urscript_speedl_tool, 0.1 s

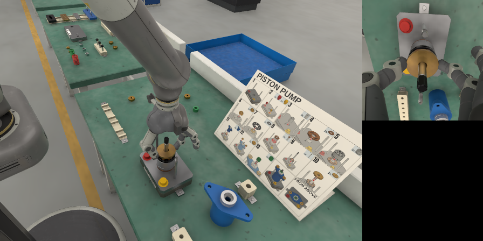R -12 545 470, 0 100 0, 85 0 52, 53, tips 0 -40 176, 30 94 176, 0 37 178, -30 94 176. Base. Camera 665, 4 67 74, 100 -6 0

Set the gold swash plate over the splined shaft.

speedl(in_tool([0.000, 0.000, 0.000, 0.00, 0.00, 0.00]), a=5)
rq_move(157)
set_thumb([0.000, -0.052, 0.006])
set_index([0.000, 0.000, 0.000])
set_middle([0.000, 0.069, 0.008])
set_ring([0.000, 0.000, 0.000])
set_base([0.000, 0.000, 0.00])
